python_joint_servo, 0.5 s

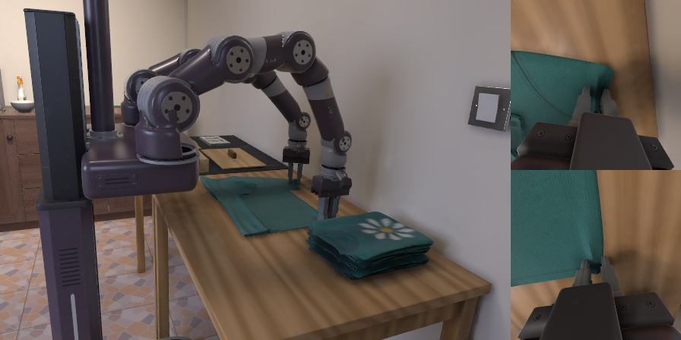R joints -7 55 15 81 1 30 -84, 510 -133 14, -1 0 -100, 100 1 -1, 21. L joints 1 65 14 57 0 45 58, 583 196 15, 0 0 -100, 86 -51 0, 20. Torso joints 697. Base. Camera -82 -974 437, 38 88 -28, 92 -38 5
right.servo_j([-0.120, 0.952, 0.262, 1.406, 0.011, 0.530, -1.467])
right.gripper.move(0.021)
left.servo_j([0.014, 1.129, 0.243, 0.986, 0.003, 0.779, 1.020])
left.gripper.move(0.020)
torso.move(0.697)
base.move(0.000, 0.000, 0.000)

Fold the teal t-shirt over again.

right.servo_j([-0.123, 0.945, 0.274, 1.422, 0.007, 0.513, -1.461])
right.gripper.move(0.008)
left.servo_j([0.020, 1.115, 0.256, 1.006, 0.004, 0.765, 1.012])
left.gripper.move(0.009)
